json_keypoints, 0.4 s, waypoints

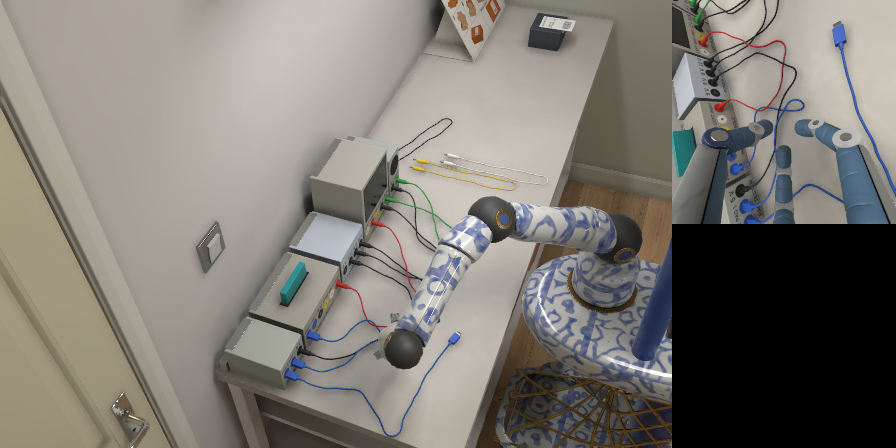R 451 345 928, 30 -57 -77, -36 68 -64, 29, tips 0 -23 147, 19 11 146, -19 11 147. Base. Camera 68 1230 2287, 35 -61 -71, -90 -43 -8
{"arm": {"points": [414.8, 412.6, 1020.2, 460.1, 328.2, 943.9, 442.5, 361.1, 912.6], "thumb": [0.0, -22.6, 146.6], "index": [19.5, 11.3, 146.4], "middle": [-19.2, 10.9, 146.6]}, "base": [0.0, 0.0, 0.000]}

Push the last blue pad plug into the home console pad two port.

{"arm": {"points": [393.1, 372.5, 1005.7, 396.3, 280.3, 925.2, 394.7, 319.4, 895.3], "thumb": [0.0, -22.8, 146.9], "index": [19.8, 11.3, 146.5], "middle": [-19.4, 11.2, 146.7]}, "base": [0.2, 0.0, -0.001]}
